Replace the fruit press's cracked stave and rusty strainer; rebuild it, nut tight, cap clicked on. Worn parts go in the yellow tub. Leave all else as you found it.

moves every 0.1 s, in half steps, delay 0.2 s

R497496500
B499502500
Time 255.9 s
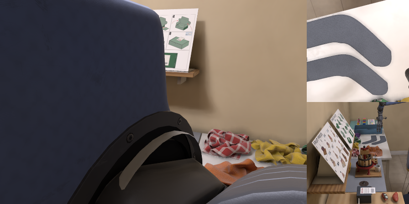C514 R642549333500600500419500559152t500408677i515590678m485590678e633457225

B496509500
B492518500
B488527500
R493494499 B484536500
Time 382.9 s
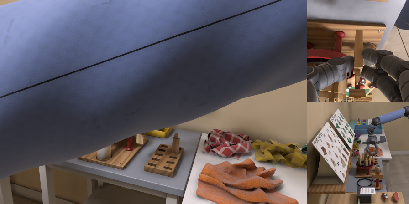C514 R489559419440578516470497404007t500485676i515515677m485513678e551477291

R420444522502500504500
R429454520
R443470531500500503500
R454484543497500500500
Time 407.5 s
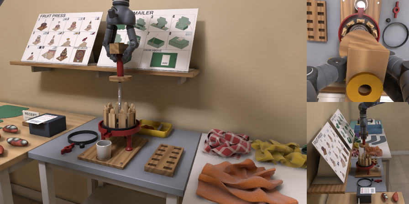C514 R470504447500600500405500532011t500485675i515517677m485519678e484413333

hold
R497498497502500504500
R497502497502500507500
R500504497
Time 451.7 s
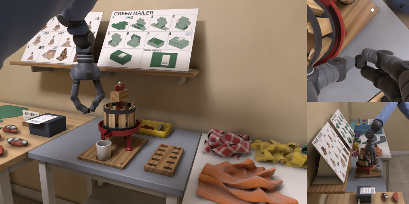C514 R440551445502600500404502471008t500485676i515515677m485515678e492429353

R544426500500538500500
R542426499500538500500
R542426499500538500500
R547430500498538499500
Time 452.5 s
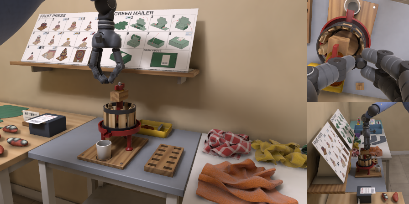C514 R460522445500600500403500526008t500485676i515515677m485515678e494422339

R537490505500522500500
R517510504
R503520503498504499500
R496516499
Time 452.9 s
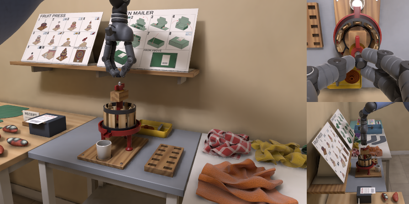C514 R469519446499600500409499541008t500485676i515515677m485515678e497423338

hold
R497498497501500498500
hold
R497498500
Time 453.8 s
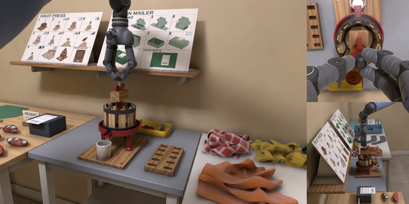C514 R469522446500600500409500541008t500485676i515515677m485515678e497424338

hold
R496498499
hold
R496498499502500501500
R498500499506500505500
R500502497508500506500
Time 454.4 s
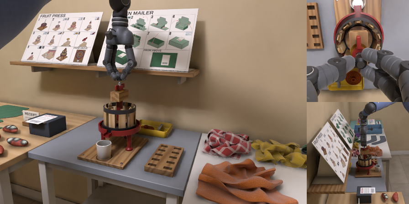C514 R469522447500600500409499541008t500485676i515515677m485515678e498424338

R501504496
R497506497m500493498
R494508501502500501500
R496508502
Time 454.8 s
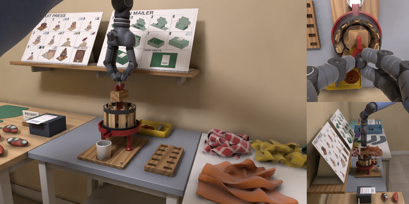C514 R470523446497600504409495541008t500485676i515515677m485515678e502427336

R498508499
R498510499
R497510500
R496508499
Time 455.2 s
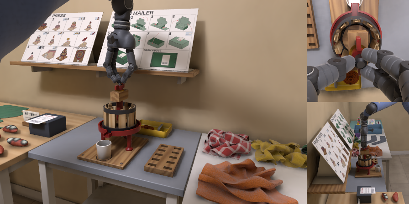C514 R470525446496600504409495541008t500485676i515515677m485515678e504428335

R496510499e501504506
R497512500
hold
hold
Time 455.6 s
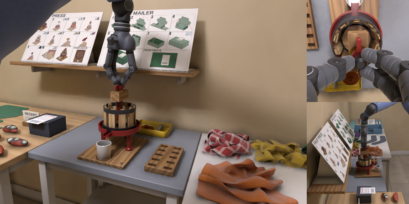C514 R470526446496600505409494541007t500485675i515514677m485515677e504428335

R496500499
R494492501
R494492501
R496492499
hold
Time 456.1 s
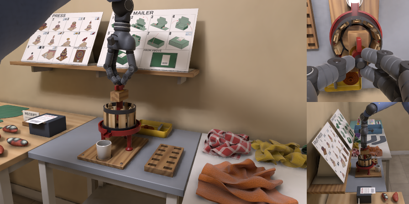C514 R470526446496600504409495541007t500484676i515514677m485514678e504428335

hold
R497496500t500505499i500497499m500495498
R496494502t500502499i500499499m500498499
R496474502t500499500i500501500m500501500
R496452499
R493434489t500499499i500501500m500502500e474472484
R491434477t500491500i500509500m500510500e473470476
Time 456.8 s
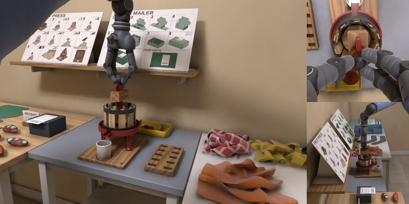C514 R470523446496600504409495541009t500483676i515515677m485515678e502426334

R483438455t500482500i500518500m500518500e480468458
R474446434t500477501i500523501m500523501e476458434
R469450421m500517500e480458424
R466452418i500510500e490472427
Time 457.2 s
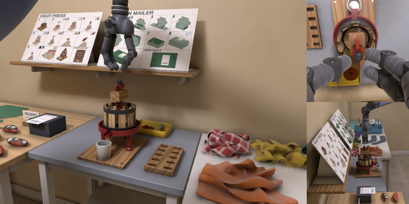C514 R467510440496600505409495541033t500471676i515526678m485527678e497418324

R475464433497500500500e500486446
R481476454e501492464
R489488478i500501500
hold
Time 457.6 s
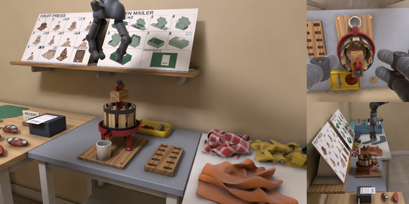C514 R462501424497600505409495541059t500458677i515540678m485540678e496413311

hold
hold
hold
hold
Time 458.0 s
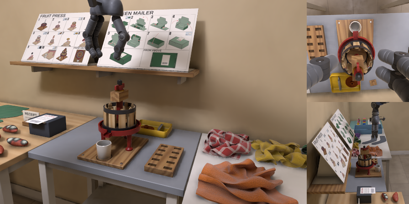C514 R462501423496600504409495541060t500458677i515540678m485540678e496413310

R497496500
hold
hold
hold
hold
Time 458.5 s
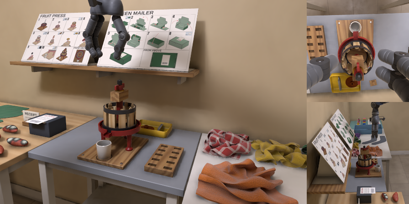C514 R462501423496600504409495541060t500458677i515540678m485540678e496413311

R496498499
hold
hold
hold
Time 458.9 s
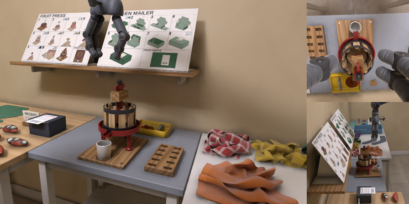C514 R461501423496600504409495541060t500458677i515540678m485540678e496413311

hold
hold
hold
hold
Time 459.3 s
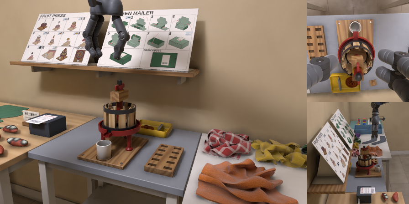C514 R461501423496600504409495541060t500458677i515540678m485540678e496413311

done
